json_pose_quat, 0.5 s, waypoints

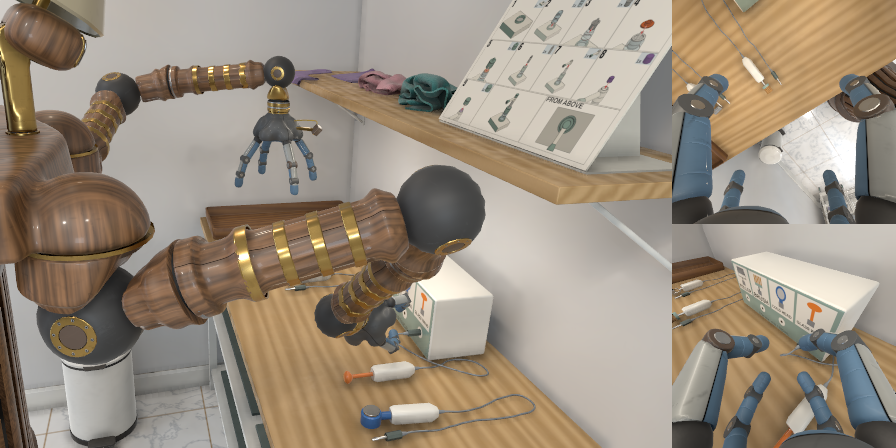R 712 6 927, 75 50 -44, 13 -75 -64, 65, tips 0 -42 179, 42 0 179, 0 43 179, -43 0 179. L 638 451 1148, 0 0 -100, 0 -100 0, 195, tips 0 110 179, 110 0 179, 0 -110 179, -110 0 179. Base. Camera 26 -926 1559, 48 81 -34, 87 -49 5
{"right": {"position": [0.712, 0.006, 0.927], "rotation": [0.340, -0.843, 0.088, -0.407], "gripper": 0.065, "thumb": [0.000, -0.042, 0.179], "index": [0.042, 0.000, 0.179], "middle": [0.000, 0.043, 0.179], "ring": [-0.043, 0.000, 0.179]}, "left": {"position": [0.638, 0.451, 1.148], "rotation": [0.002, 1.000, 0.000, -0.001], "gripper": 0.195, "thumb": [0.000, 0.110, 0.179], "index": [0.110, 0.000, 0.179], "middle": [0.000, -0.110, 0.179], "ring": [-0.110, 0.000, 0.179]}, "base": [0.000, 0.000, 0.000]}

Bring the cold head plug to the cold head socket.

{"right": {"position": [0.693, -0.014, 0.932], "rotation": [0.441, -0.834, -0.165, -0.286], "thumb": [0.000, -0.043, 0.178], "index": [0.042, 0.000, 0.178], "middle": [0.000, 0.042, 0.178], "ring": [-0.043, 0.000, 0.178]}, "left": {"rotation": [0.001, 1.000, 0.000, -0.001]}, "base": [0.000, 0.000, -0.001]}
